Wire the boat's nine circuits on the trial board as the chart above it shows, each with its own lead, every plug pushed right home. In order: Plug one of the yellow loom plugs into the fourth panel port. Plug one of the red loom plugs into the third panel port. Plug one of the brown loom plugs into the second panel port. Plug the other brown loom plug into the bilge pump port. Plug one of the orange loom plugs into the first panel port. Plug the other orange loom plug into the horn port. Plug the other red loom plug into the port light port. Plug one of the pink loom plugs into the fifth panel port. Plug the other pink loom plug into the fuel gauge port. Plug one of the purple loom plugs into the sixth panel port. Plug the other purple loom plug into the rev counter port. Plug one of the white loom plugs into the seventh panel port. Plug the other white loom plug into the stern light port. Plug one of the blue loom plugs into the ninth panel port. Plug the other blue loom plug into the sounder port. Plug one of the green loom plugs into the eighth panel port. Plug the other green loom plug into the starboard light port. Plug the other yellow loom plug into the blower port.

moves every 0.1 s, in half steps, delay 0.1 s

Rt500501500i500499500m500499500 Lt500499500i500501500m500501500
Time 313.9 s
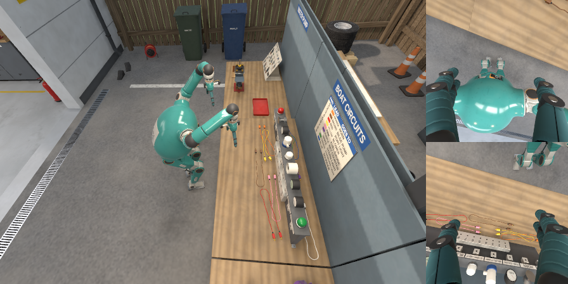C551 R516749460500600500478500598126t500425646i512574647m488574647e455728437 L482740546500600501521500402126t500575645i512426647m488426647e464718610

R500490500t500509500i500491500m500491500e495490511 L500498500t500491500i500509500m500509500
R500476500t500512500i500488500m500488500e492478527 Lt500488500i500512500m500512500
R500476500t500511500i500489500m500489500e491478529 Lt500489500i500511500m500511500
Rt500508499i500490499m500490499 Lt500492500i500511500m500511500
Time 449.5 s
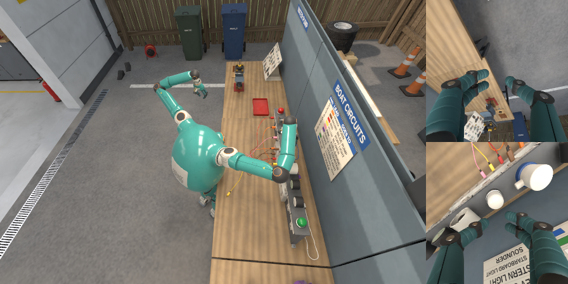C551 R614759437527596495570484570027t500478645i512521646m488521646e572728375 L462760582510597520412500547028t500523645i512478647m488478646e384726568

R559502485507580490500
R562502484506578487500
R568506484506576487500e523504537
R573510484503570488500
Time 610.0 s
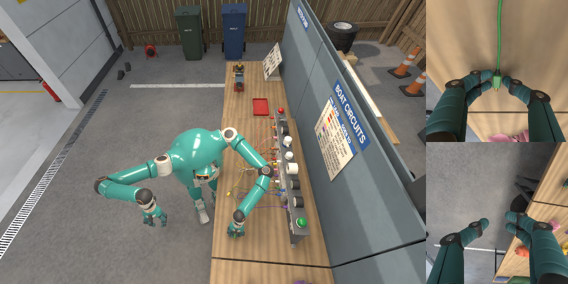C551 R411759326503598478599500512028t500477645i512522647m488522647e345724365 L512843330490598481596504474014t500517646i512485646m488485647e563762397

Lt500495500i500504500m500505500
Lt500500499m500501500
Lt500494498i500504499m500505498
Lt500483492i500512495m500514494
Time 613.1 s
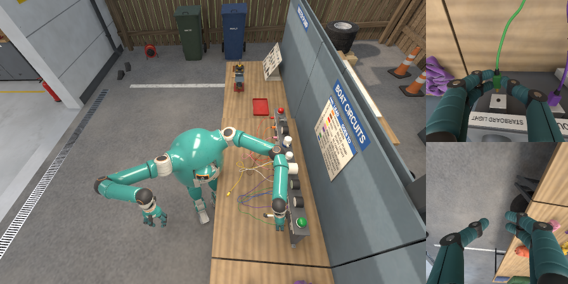C551 R412759325503598478599500512028t500477645i512522647m488522647e345724365 L577803332518598488519509598009t500513645i512487646m488488647e578739414

hold
L500500500
L501500498500498500500
L507500499501494498500
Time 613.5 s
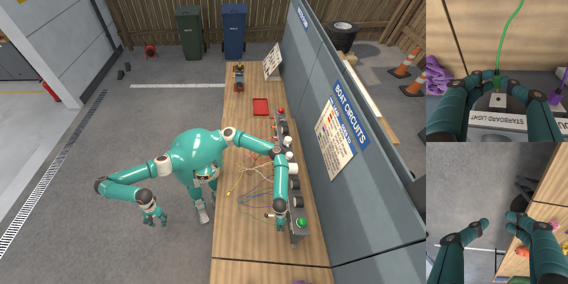C551 R411759325503598478599500512028t500477645i512522647m488522647e345724365 L577803332519597487519509598009t500513645i512487646m488488647e578739414

L514500498501492498500
L523500497
L528500497500498500500
L525500498
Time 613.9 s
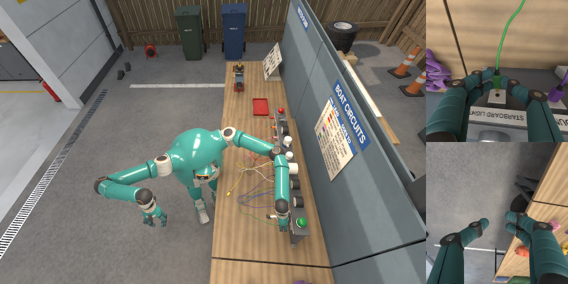C551 R411759325503598478599500512028t500477645i512522647m488522647e345724365 L582803332520597489515508599009t500513645i512487646m488488647e578740414

L521500496
L526500496
L532500497t500480491i500517493m500518492
L537500497t500477489i500519492m500519491
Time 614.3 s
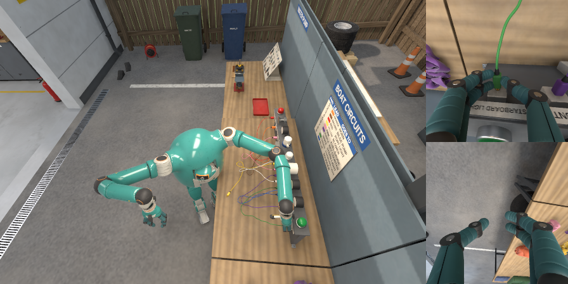C551 R411759326503597478599500512028t500477645i512522647m488522647e345724365 L586803331519598489515508598009t500514645i512487646m488488646e577741413

L538502497t500475486i500521490m500521489
L534502498t500473484m500522489
hold
L516500498
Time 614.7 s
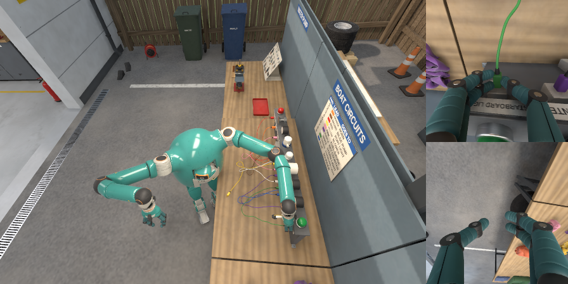C551 R411759326503597478599500512028t500477645i512522647m488522647e345724365 L587803331518598489516508598008t500514645i512487646m488489646e577741413

L504500500
L497500501
L496500500
L500500500
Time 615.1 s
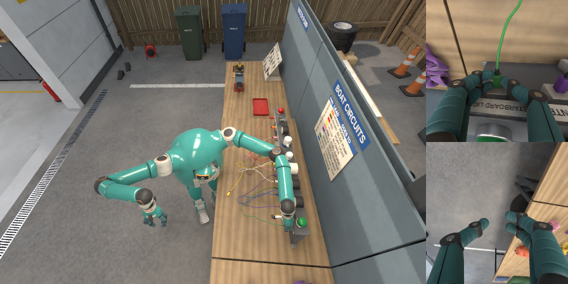C551 R412759325503598478599500512028t500477645i512522647m488522647e345724365 L587803331520597489515509599008t500513644i512487646m488488646e578741413

L504500500t500478489i500517493m500518492
Lt500481491i500514494m500516493
L504500500t500479490i500515494m500517492
Lt500477488i500518492m500519491
Lt500474486i500520491m500521490
Lt500479489i500516493m500517492
L503500499t500493497i500506498m500506498
L500500500t500501500i500499500m500499500
Lt500502500i500498500m500498500
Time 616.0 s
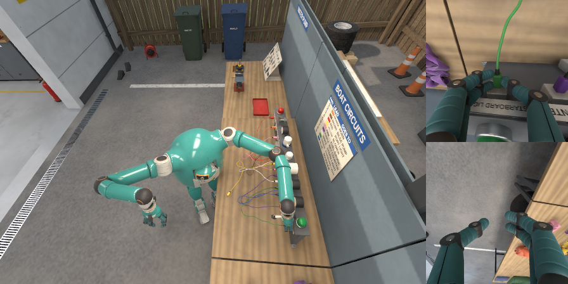C551 R411759325503598478599500512028t500477645i512522647m488522647e345724365 L587803331520597489515509599011t500515645i512486646m488487647e578741413

L497492501t500503500i500497500m500497500
L482464505t500504500i500496500m500496500e499474506
L461438509t500506500i500493500m500492500e498458510
L431438513i500495501
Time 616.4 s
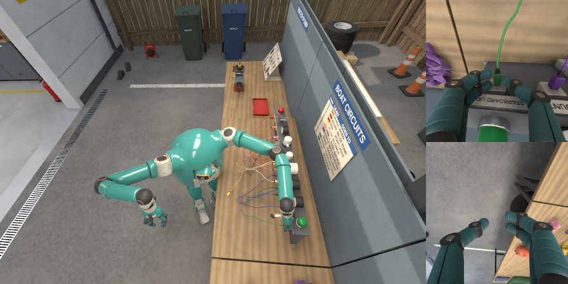C551 R412759325503598478599500512028t500477645i512522647m488522647e345724365 L583796332520597488515509598020t500520645i512482646m488483647e578736415

L404452514
L403468512m500498500
L417478509i500499500
L452488505
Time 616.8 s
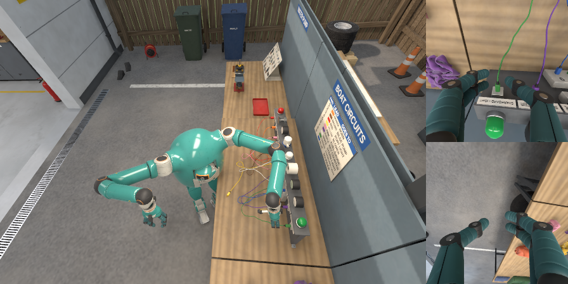C551 R411759325503598478599500512028t500477645i512522647m488522647e345725365 L564788335520597488515509598027t500522645i512478647m488478647e575731414

hold
hold
hold
B499501500
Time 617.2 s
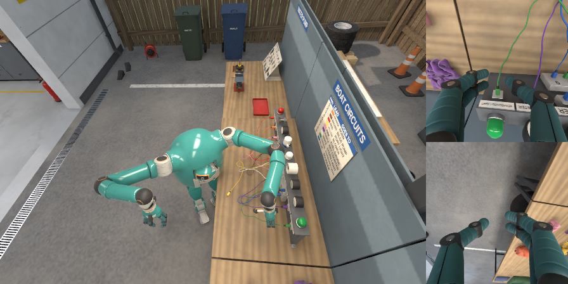C551 R412759325503598478599500512028t500477645i512522647m488522647e345725365 L562787335520597488515509599027t500522645i512478647m488478647e575730413

B494505500
B484512500
B472520500
B464526500
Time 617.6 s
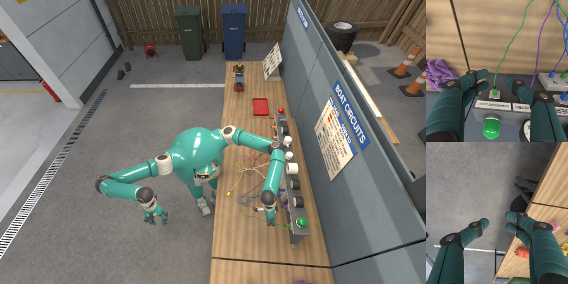C551 R413759332503598479599500512028t500477645i512522647m488522647e346725373 L563788342520597489515508599027t500522645i512478647m488478647e576730421

B460530499
B461530499
B466526500
B473520500
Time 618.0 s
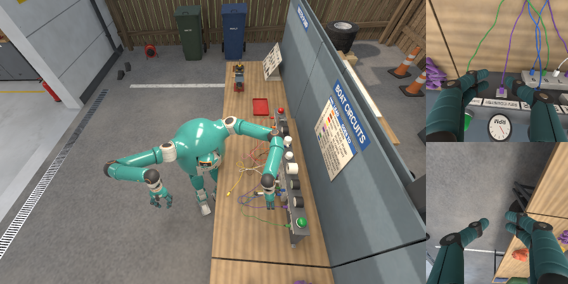C551 R416759354503597478599500512028t500477645i512522647m488522647e350724394 L567787364520597488515509598027t500522645i512478647m488478647e580730441

B484511500
hold
hold
L499504493
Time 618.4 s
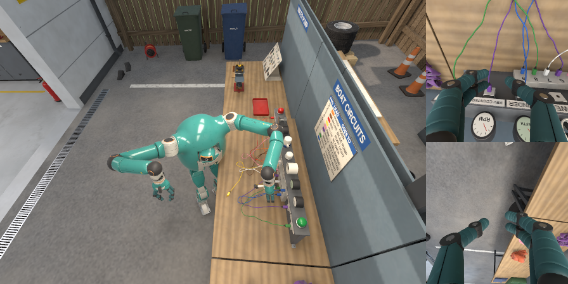C551 R417759359503597478599500512028t500477645i512522647m488522647e350724399 L567787368520597488515509598027t500522645i512478647m488478647e581730446

hold
hold
hold
hold
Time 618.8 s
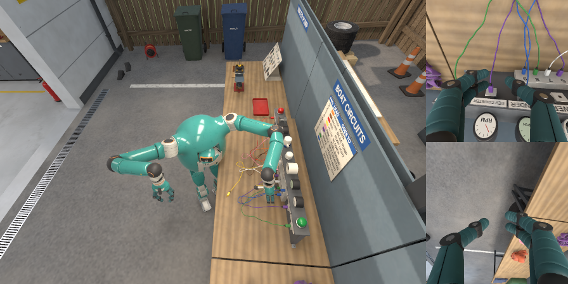C551 R417759359503597478599500512028t500477645i512522647m488522647e350724398 L567787368520597488515509598027t500522645i512478647m488478647e580730446

hold
hold
hold
L478510514500522500500
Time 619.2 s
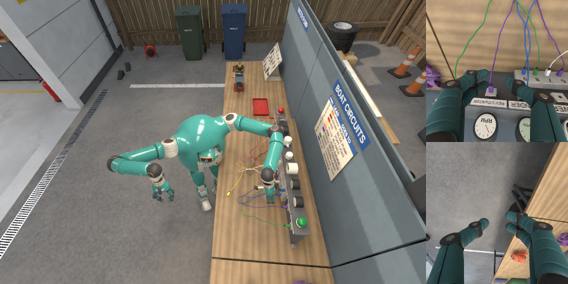C551 R417759359503598478599500512028t500477645i512522647m488522647e350725398 L567787368520597488515509598027t500522645i512478647m488478647e581730446

L452524529500546500500
L434540541501562498500
L422550548503574499500
L416556550503578499500e518518519
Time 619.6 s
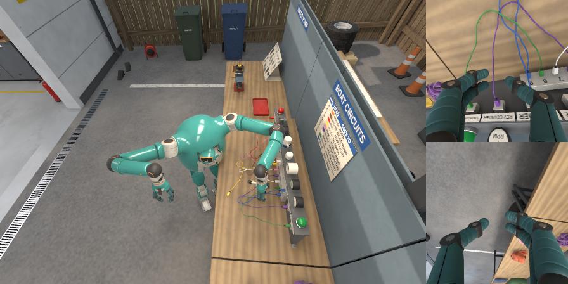C551 R417759359503598478599500512028t500477645i512522647m488522647e350725398 L554795376514597482555507583027t500522645i512478647m488478647e585733451

L414556551502580501500e512518512
L414558551502580501500e509522504
L416560552503580499500e504528495
L416560552501580498500e500530489
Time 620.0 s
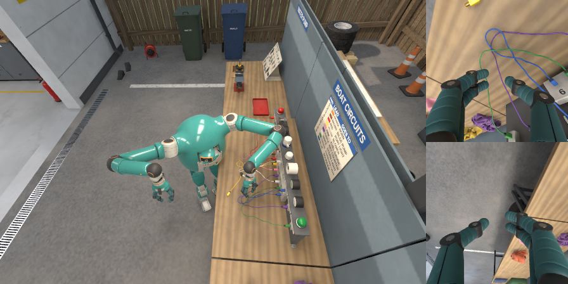C551 R417759358503598478599500512028t500477645i512522647m488522647e350725398 L535808387503598478593506537027t500522645i512478647m488478647e587738452

L415554550500580500500e494530484
L415558550502580501500e489534475
L417558549501578498500e483536470
L425562545501572498500e480540467
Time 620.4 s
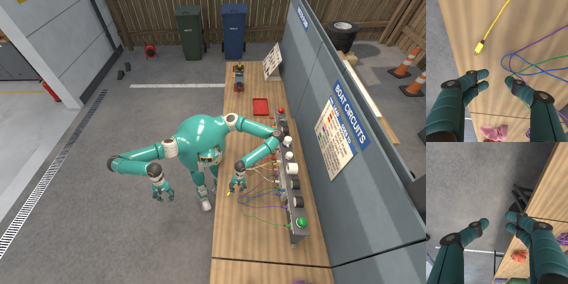C551 R417759359503598478599500512028t500477645i512522647m488522647e350725398 L516821398491598481597505478027t500522645i512478647m488478647e584745446

L438560536500562500500e479538469
L461560524500542500500e484538477
L485548509500522500500
L497528501
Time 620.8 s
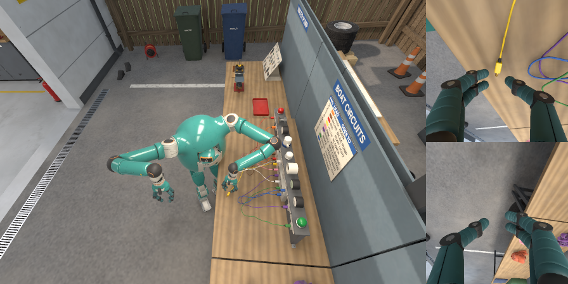C551 R417759358503597478599500512028t500477645i512522647m488522647e350724398 L506833403486598484585504447027t500522645i512478647m488478647e581753442

hold
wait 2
L500500500
L500504500500502500500t500498501i500503500m500503500
L502520496500508500500t500495499i500505499m500505499
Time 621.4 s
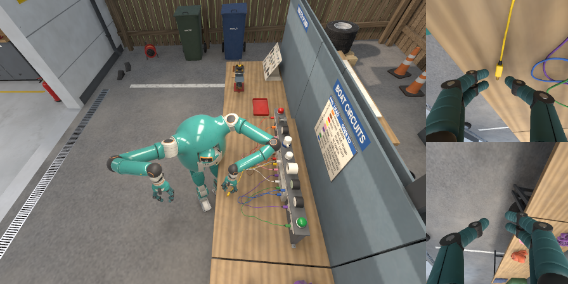C551 R417759358503598478599500512028t500477645i512522647m488522647e350724398 L506834403485598485585504447027t500522645i512478647m488478647e581754441

L502536495500514500500t500498500i500502500m500502500
L502540496500512500500
L501534498
L500528500500502500500
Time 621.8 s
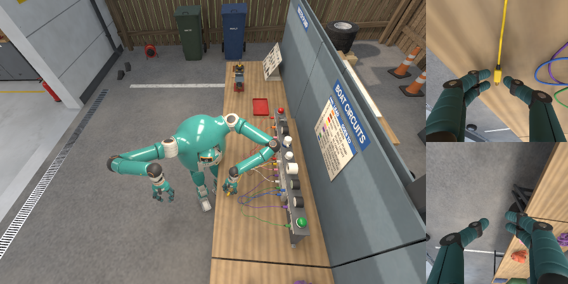C551 R417759358503598478599500512028t500477645i512522647m488522647e350725398 L507841402484598486580504440022t500520645i512481647m488481647e580759441

L500520500
L500512500
hold
Lt500501501
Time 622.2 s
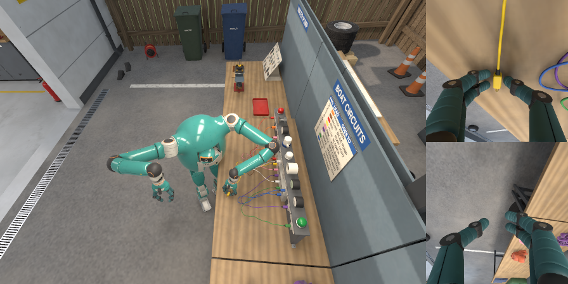C551 R417759359503597478599500512028t500477645i512522647m488522647e350724398 L507844402484598486580505440022t500520645i512481646m488481647e580760441

hold
Lt500498501i500503501m500504500
L500508500t500496501m500505500
Li500504501m500505500
L500508500t500494500i500505500m500505500
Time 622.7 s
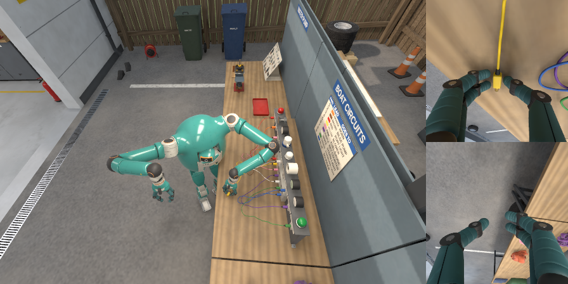C551 R417759359503598478599500512028t500477645i512522647m488522647e350724398 L507843402484598486580504440018t500518646i512481647m488484647e580760441

Lt500494500i500505500m500505500
Lt500494500i500505500m500506500
Lt500500499i500505500m500501499
Lt500500499i500506500
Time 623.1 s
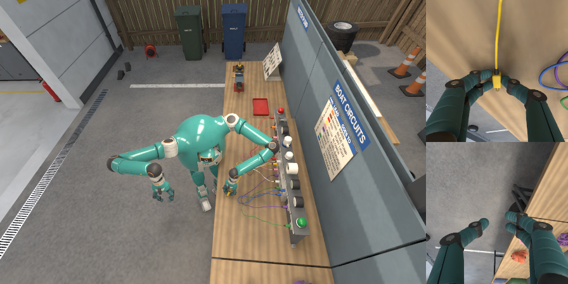C551 R417759359503598478599500512028t500477645i512522647m488522647e350724398 L507843402484598486580504440012t500514647i512484647m488486648e580760441

Lt500497499i500501500m500503499
Lt500485494i500508497m500511496
L505508498498500499500t500475488i500515493m500519492
Lt500469483i500523490m500525488
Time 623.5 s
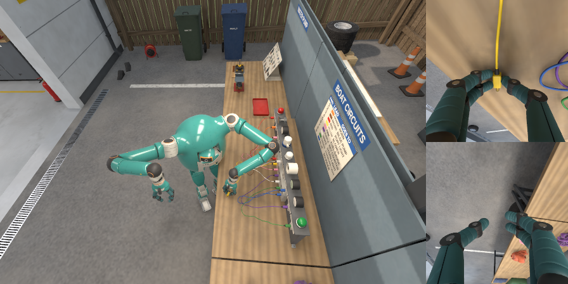C551 R417759359503598478599500512028t500477645i512522647m488522647e350725398 L506843402484598486580505440010t500513645i512485646m488487647e580760441

Lt500471484
Lt500472484m500526488
Lt500473484
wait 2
L503506499
L504500500500498500500
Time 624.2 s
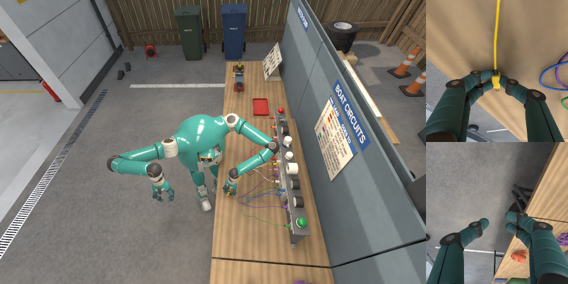C551 R417759359503597478599500512028t500477645i512522647m488522647e350725398 L506844402484598486580505440008t500512645i512485646m488487647e580760441

L508472501500490500500
L516438503500478500500
L541420507500456500500t500477488i500518492m500522490
L568422515500438500500t500480490i500516493m500519491
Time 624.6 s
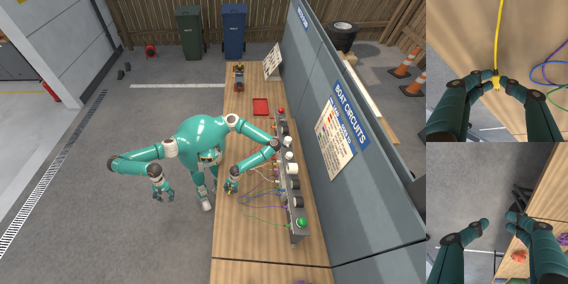C551 R417759358503597478599500512028t500477645i512522647m488522647e350725398 L511833403486598483589505455008t500512645i512485646m488487647e584753445

L584430518501428503500t500479489i500517493m500520491
L589438517501426503500t500476487i500519492m500523490e541450575
L591440516502424501500t500473485i500521490m500525488e534450576
L589442516502424501500t500472484i500523490m500526487e527456573
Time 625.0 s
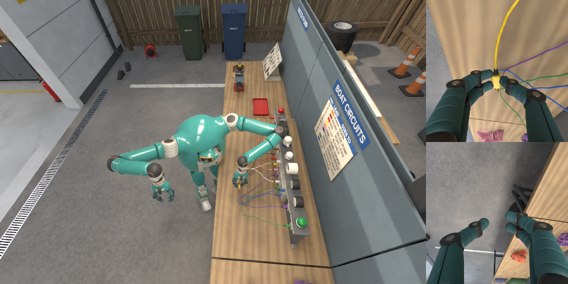C551 R417759358503598478599500512028t500477645i512522647m488522647e350725398 L530818406496598478599506508008t500512645i512485646m488487647e593743462

L593442517499422502500t500474486i500521491m500524489
L593446517499422502500t500474485m500525488
L596452516499424502500t500479489i500517493m500521491
L600464516502424501500t500480490i500516493m500519491
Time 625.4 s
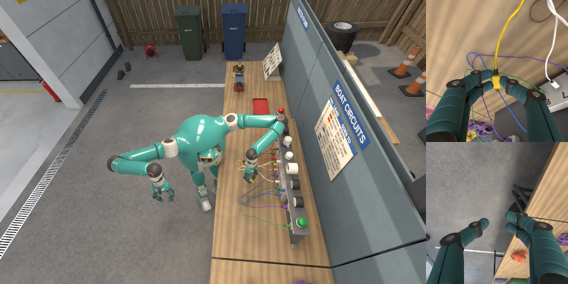C551 R417759359503597478599500512028t500477645i512522647m488522647e350725398 L551807410507597478579508561008t500512645i512485646m488487647e596736478

L602476517502424501500
L605486516500426500500
L601496514500434500500e503492543
L592500510500446500500e501496531
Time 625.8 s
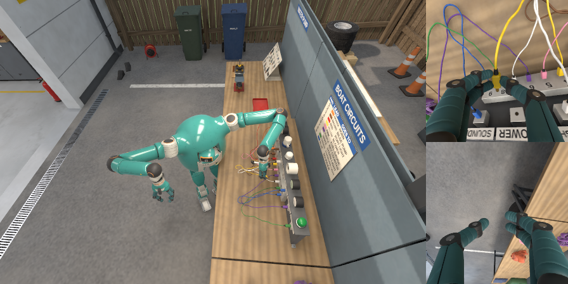C551 R417759358503598478599500512028t500477645i512522647m488522647e350725398 L574803414516598485535508593009t500512645i512485646m488487647e597733490

L572502501498466499500e500498520
L552504497498484499500
L528502497
hold
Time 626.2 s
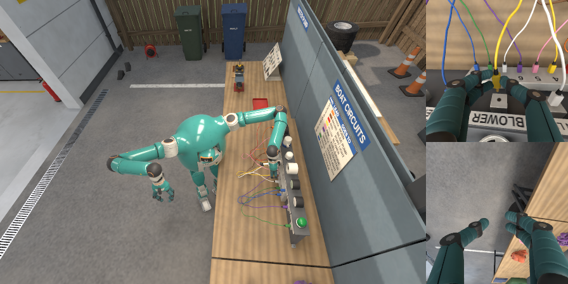C551 R417759358503598478599500512028t500477645i512522647m488522647e350724398 L585804414518597487519509598009t500512645i512485646m488487647e597733493

L500500500501500498500
hold
hold
L508500501
